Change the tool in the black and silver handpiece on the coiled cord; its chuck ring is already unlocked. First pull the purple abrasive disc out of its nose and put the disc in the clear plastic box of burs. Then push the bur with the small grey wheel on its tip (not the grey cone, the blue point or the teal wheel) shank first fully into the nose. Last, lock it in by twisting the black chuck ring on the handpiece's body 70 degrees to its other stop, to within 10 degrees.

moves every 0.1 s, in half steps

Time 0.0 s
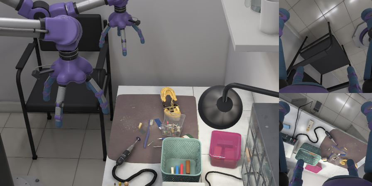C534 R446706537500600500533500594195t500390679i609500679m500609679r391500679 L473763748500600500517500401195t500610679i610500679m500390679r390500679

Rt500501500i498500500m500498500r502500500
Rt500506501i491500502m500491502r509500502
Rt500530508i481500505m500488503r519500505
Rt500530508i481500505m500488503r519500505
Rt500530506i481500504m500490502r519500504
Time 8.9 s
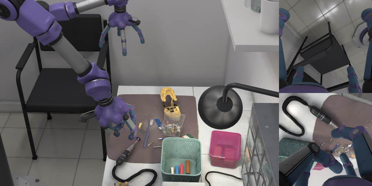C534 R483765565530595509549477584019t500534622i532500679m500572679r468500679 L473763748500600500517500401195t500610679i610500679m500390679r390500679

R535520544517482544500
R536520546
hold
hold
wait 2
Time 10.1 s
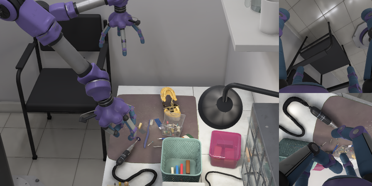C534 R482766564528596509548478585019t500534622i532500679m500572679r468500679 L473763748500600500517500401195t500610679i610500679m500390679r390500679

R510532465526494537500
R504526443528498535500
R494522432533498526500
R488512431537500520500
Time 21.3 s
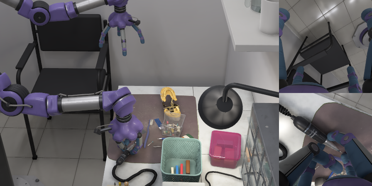C534 R487790571505599510547488588024t500534622i519501682m501578681r484501681 L473763748500600500517500401195t500610679i610500679m500390679r390500679

Rm502506500
Rm501503500r511498494
Rm501501500
Rm501499500
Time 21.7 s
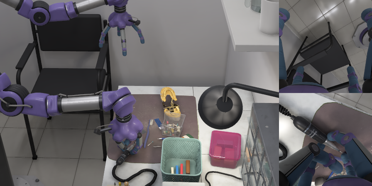C534 R487790571506599511547488588023t500534622i519500682m501577681r484501681 L473763748500600500517500401195t500610679i610500679m500390679r390500679

Rm500497500
Rm500496500
Rm500495500
Ri501500500m499495498r495500500
Ri505500501m498496498r492500501
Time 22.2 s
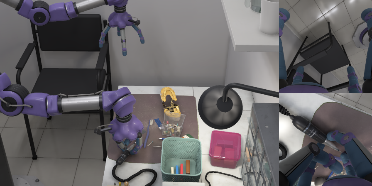C534 R487790571506599511547488588020t500534622i519499682m501574680r483500681 L473763748500600500517500401195t500610679i610500679m500390679r390500679

Ri509501501m497498498r492500501
Ri508501501m498498497r492500500
Ri510501502r491500501
Ri513500504m501498499r490501501
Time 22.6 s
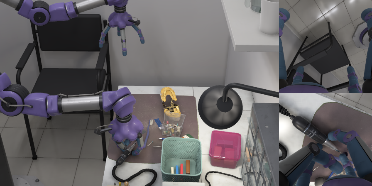C534 R487790571506599510547488588018t500534622i522500681m498571677r475500681 L473763748500600500517500401195t500610679i610500679m500390679r390500679

Ri514499505m502499502r490501502
Ri509498504m504498503r492501503
Ri504497503m504496503r499500502
R498506500i500497502m504498503r508499500
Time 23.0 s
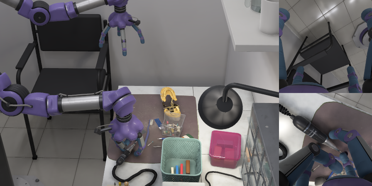C534 R487790571506599510547488588016t500534622i525500682m501570679r468500683 L473763748500600500517500401195t500610679i610500679m500390679r390500679

hold
hold
Ri499501499m495505497r501500499
Ri498502499m492507496
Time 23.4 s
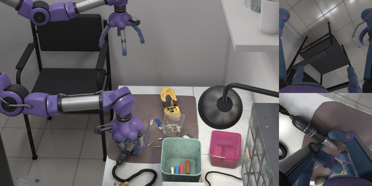C534 R487790571506599511547488588016t500534622i524499683m503570680r475500682 L473763748500600500517500401195t500610679i610500679m500390679r390500679

Ri498502499m490507496
R500502498m493506497
R500496500m501500500
R500484500i500499501m506497502
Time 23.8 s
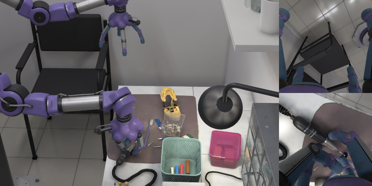C534 R487790571505599510547489588023t500534622i523501682m493577676r474500682 L473763748500600500517500401195t500610679i610500679m500390679r390500679

R500474500i502499500m506496502r499500499
R502470498i507499500m504497502r498500499
R502472500i508500500r497500499
R500478500i508500500r497500499
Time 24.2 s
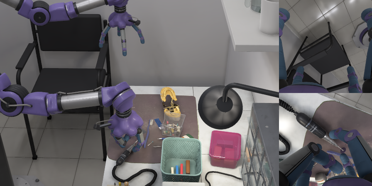C534 R487784571506599510547489588020t500534622i528500682m500573679r472500681 L473763748500600500517500401195t500610679i610500679m500390679r390500679

R500486502i504500499m500499500r498500499
Ri502500498r499500499
Ri499500498
Ri499500498
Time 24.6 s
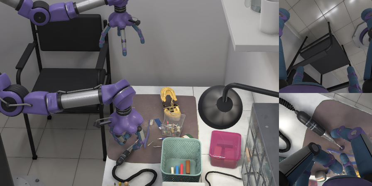C534 R487782571505599510547489588019t500534622i531500680m500573679r471500679 L473763748500600500517500401195t500610679i610500679m500390679r390500679

hold
R500500500500498500500t500484528i493500499m500493500r505500500
R505502507498490500500t500442557m500488500
R512502517496480500500m500488500
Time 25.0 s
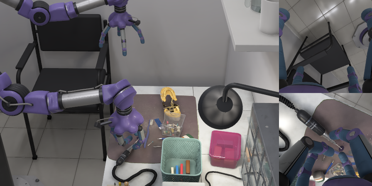C534 R488783572505599509542489590045t500500666i525500679m500565679r475500679 L473763748500600500517500401195t500610679i610500679m500390679r390500679

R520502530494464499500m500488500
R525502539492452499500m500488500
R528500549492444501500m500488500
R528496551490442501500m500488500
